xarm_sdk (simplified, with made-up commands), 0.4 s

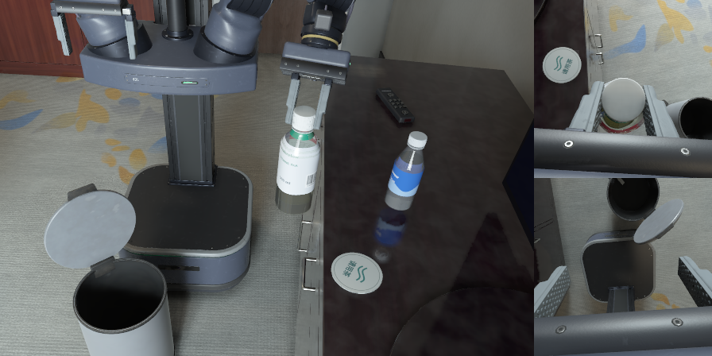R 441 -60 1036, 0 0 -100, 0 -100 0, 110. L 583 316 995, 59 -16 -79, -25 -97 0, 37. Camera 1255 233 1409, -78 3 -63, -1 100 6
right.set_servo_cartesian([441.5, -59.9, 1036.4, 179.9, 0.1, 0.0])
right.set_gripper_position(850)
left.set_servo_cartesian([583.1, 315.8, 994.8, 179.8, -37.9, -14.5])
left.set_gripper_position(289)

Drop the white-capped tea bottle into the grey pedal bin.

right.set_servo_cartesian([441.4, -60.1, 1036.4, 179.9, 0.1, 0.0])
left.set_servo_cartesian([562.5, 222.4, 955.7, 179.9, -37.8, -21.5])
left.set_gripper_position(224)
